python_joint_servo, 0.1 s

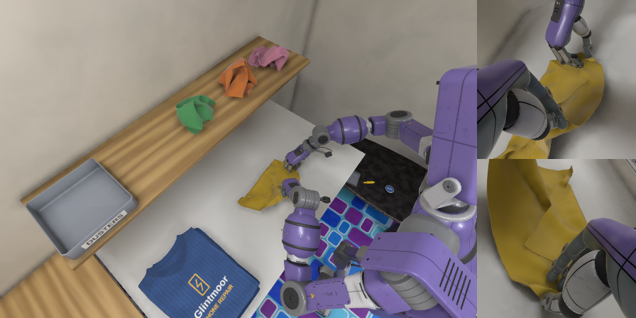R joints 75 48 -76 90 82 -41 -30, 501 -139 795, 0 0 -100, 47 88 0, 12, tips 15 29 124, 21 58 125, 4 54 125, -13 50 122. L joints 49 29 -44 125 31 -82 18, 416 28 883, 0 0 -100, -77 64 0, 0, tips 12 -58 119, 20 -49 122, 2 -61 125, -13 -53 121. Torso joints 449. Base. Camera 288 509 1826, 36 -42 -83, -76 -65 0
right.servo_j([1.315, 0.834, -1.326, 1.570, 1.435, -0.712, -0.517])
right.gripper.move(0.012)
right.move_thumb(0.015, 0.029, 0.124)
right.move_index(0.021, 0.058, 0.125)
right.move_middle(0.004, 0.054, 0.125)
right.move_ring(-0.013, 0.050, 0.122)
left.servo_j([0.851, 0.514, -0.765, 2.183, 0.542, -1.428, 0.320])
left.gripper.move(0.000)
left.move_thumb(0.012, -0.058, 0.119)
left.move_index(0.020, -0.049, 0.122)
left.move_middle(0.002, -0.061, 0.125)
left.move_ring(-0.013, -0.053, 0.121)
torso.move(0.449)
base.move(0.000, 0.000, 0.000)

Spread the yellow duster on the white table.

right.servo_j([1.311, 0.826, -1.328, 1.561, 1.434, -0.709, -0.520])
right.gripper.move(0.003)
right.move_thumb(0.015, 0.034, 0.124)
right.move_index(0.021, 0.054, 0.125)
right.move_middle(0.004, 0.049, 0.125)
right.move_ring(-0.013, 0.047, 0.122)
left.servo_j([0.853, 0.513, -0.765, 2.182, 0.542, -1.428, 0.319])
left.move_thumb(0.020, -0.083, 0.101)
left.move_index(0.019, -0.033, 0.113)
left.move_middle(0.004, -0.047, 0.119)
